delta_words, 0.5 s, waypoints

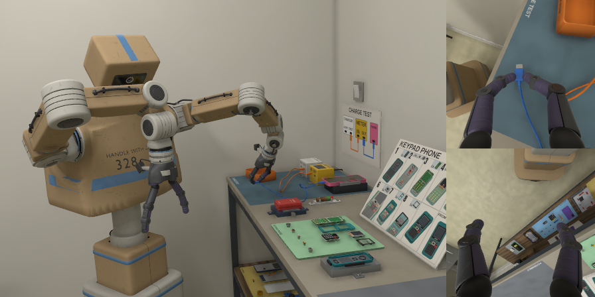R -165 394 1061, 0 100 0, 59 0 81, 126, tips 0 -74 146, 0 74 147. L 115 521 1786, -29 83 47, 83 -2 56, 10, tips 0 11 145, 0 -16 147. Base. Camera 581, -1 21 98, 100 5 0

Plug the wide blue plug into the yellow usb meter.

R right 0i500500500 L right 66 up 29 away 21 tipaway 4 cw 32 close 10t500486494i500523490 B500500500
